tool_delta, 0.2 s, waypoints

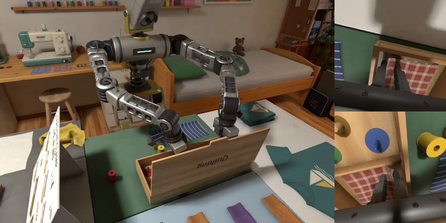R 66 614 623, 25 96 11, -39 0 92, 17. L 258 615 706, 0 100 0, 39 0 -92, 17. Base. Camera 648, 1 53 85, 100 -3 0

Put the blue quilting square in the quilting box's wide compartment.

R492496471500500500500 L499504471500500500500 B500500500
